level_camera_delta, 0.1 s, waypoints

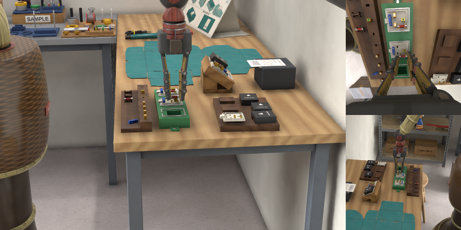R 1 532 1557, 0 100 0, 100 0 9, 24. Base. Camera 603, 0 36 93, 100 1 0

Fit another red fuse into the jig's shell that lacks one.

R499511500500499500476 B500500500
